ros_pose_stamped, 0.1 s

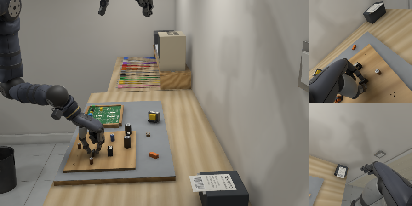R 591 12 528, 0 0 -100, 100 0 0, 96, tips 15 -12 123, 21 106 124, 4 106 125, -13 107 122, -28 104 102. L 390 175 49, 0 0 -100, -95 -31 0, 4, tips 15 -33 124, 16 -60 126, 6 -44 75, -10 -40 66, -21 -39 60. Camera 878 -752 585, -26 91 -34, 96 27 -2
right_pose: {position: {x: 0.5913, y: 0.0121, z: 0.5281}, orientation: {x: -0.707, y: -0.707, z: 0.000, w: 0.000}}
right_gripper: {position: 0.0960}
right_thumb: {thumb_x: 0.0150, thumb_y: -0.0120, thumb_z: 0.1231}
right_index: {index_x: 0.0211, index_y: 0.1056, index_z: 0.1242}
right_middle: {middle_x: 0.0040, middle_y: 0.1063, middle_z: 0.1253}
right_ring: {ring_x: -0.0125, ring_y: 0.1067, ring_z: 0.1216}
right_little: {little_x: -0.0281, little_y: 0.1044, little_z: 0.1022}
left_pose: {position: {x: 0.3901, y: 0.1755, z: 0.0492}, orientation: {x: -0.809, y: 0.588, z: 0.001, w: 0.001}}
left_gripper: {position: 0.0039}
left_thumb: {thumb_x: 0.0153, thumb_y: -0.0329, thumb_z: 0.1242}
left_index: {index_x: 0.0156, index_y: -0.0600, index_z: 0.1260}
left_middle: {middle_x: 0.0064, middle_y: -0.0436, middle_z: 0.0747}
left_ring: {ring_x: -0.0098, ring_y: -0.0402, ring_z: 0.0664}
left_little: {little_x: -0.0214, little_y: -0.0392, little_z: 0.0601}

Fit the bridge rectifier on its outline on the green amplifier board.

right_pose: {position: {x: 0.5913, y: 0.0122, z: 0.5281}, orientation: {x: -0.707, y: -0.707, z: 0.000, w: 0.000}}
left_pose: {position: {x: 0.3904, y: 0.1750, z: 0.0447}, orientation: {x: -0.809, y: 0.588, z: 0.000, w: 0.001}}
left_gripper: {position: 0.0000}
left_thumb: {thumb_x: 0.0152, thumb_y: -0.0369, thumb_z: 0.1242}
left_index: {index_x: 0.0166, index_y: -0.0531, index_z: 0.1250}
left_middle: {middle_x: 0.0063, middle_y: -0.0428, middle_z: 0.0740}
left_ring: {ring_x: -0.0099, ring_y: -0.0404, ring_z: 0.0667}
left_little: {little_x: -0.0213, little_y: -0.0392, little_z: 0.0602}
